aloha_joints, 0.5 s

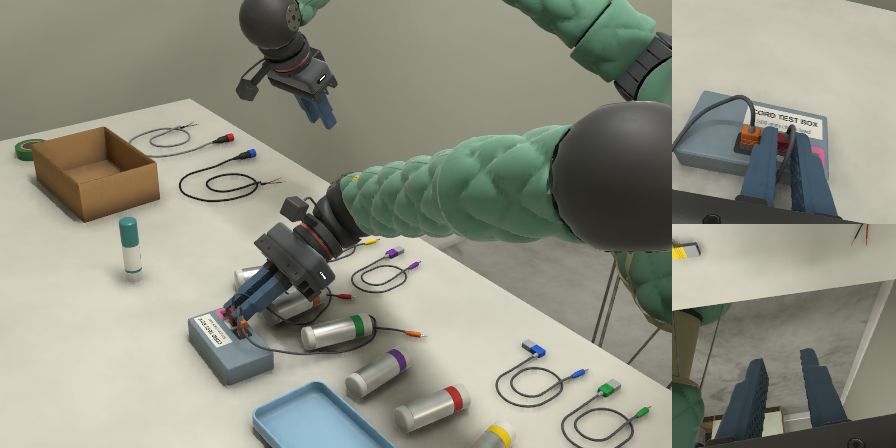R joints 123 23 -115 98 -52 105 20, 682 -66 159, -35 -36 -87, 72 -70 0, 27. L joints -55 135 44 125 42 -85 -59, 770 320 46, 71 48 -50, 56 -83 0, 12. Torso joints 484. Camera 633 1162 651, 2 -87 -49, -100 -3 2
[-0.952, 2.349, 0.761, 2.189, 0.726, -1.479, -1.038, 0.11, 2.139, 0.402, -2.007, 1.715, -0.906, 1.826, 0.342, 0.25, 0.484]

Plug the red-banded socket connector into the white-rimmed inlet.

[-0.946, 2.346, 0.762, 2.191, 0.741, -1.473, -1.046, 0.24, 2.141, 0.404, -2.006, 1.718, -0.905, 1.826, 0.344, 0.25, 0.484]
